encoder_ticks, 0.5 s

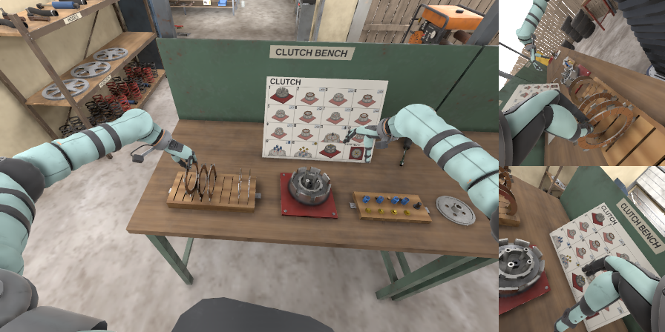R joints 61 40 -49 53 95 -62 -1, 643 -231 217, 0 0 -100, 83 56 0, 81, tips 13 -10 103, 18 89 104, 3 90 105. L joints 48 60 -55 70 133 -69 -64, 514 309 165, 15 1 -99, -12 99 -1, 0, tips 13 -32 104, 14 -42 105, 6 -37 60. Torso joints 421. Base. Head 11 47. Camera 75 16 702, 66 13 -74, 19 -98 0
2743,2504,1489,2653,3131,1346,2032,81,13,-10,103,18,89,104,3,90,105,2591,2729,1418,2849,3556,1268,1319,0,13,-32,104,14,-42,105,6,-37,60,421,0,0,2048,2171,2586

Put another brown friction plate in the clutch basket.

2741,2505,1489,2656,3130,1347,2033,81,13,-10,103,18,89,104,3,90,105,2729,2748,1397,2800,3689,1052,1483,1,14,-44,100,16,-32,101,5,-37,56,422,0,0,2048,2171,2586
